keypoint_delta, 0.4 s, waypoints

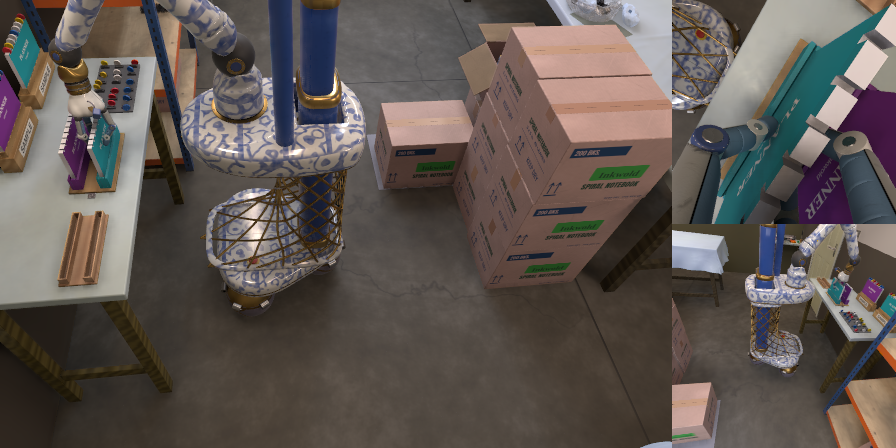R -598 1053 1031, 10 96 -27, -98 6 -18, 6, tips 0 -14 146, 4 8 142, -7 8 143. Base. Camera 1915, 4 80 59, 100 -6 0

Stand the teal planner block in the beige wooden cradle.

R501511500493501499505501502t500516491i490488492m512489491 B500500500
